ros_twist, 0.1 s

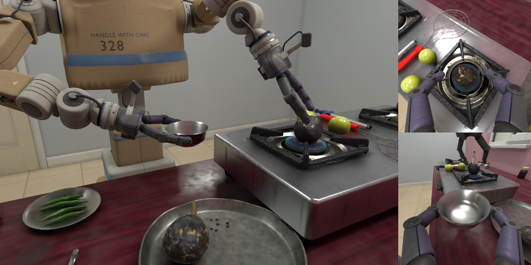R 511 14 133, 33 91 -26, 94 -34 0, 79, tips 0 -50 146, 0 46 147. L 635 246 186, 47 39 -79, 64 -77 0, 80, tips 0 49 147, 0 -48 147. Camera 1053 -197 344, -85 39 -34, 42 91 -1

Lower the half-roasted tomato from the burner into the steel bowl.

right_twist: {linear: {x: 0.000, y: 0.000, z: 0.000}, angular: {x: 0.00, y: 0.00, z: 0.00}}
right_gripper: {position: 0.064}
right_thumb: {thumb_x: 0.000, thumb_y: 0.000, thumb_z: 0.000}
right_index: {index_x: 0.000, index_y: 0.000, index_z: 0.000}
left_twist: {linear: {x: -0.003, y: 0.002, z: -0.060}, angular: {x: 0.00, y: 0.00, z: 0.00}}
left_gripper: {position: 0.077}
left_thumb: {thumb_x: 0.000, thumb_y: -0.018, thumb_z: 0.000}
left_index: {index_x: 0.000, index_y: 0.030, index_z: -0.002}
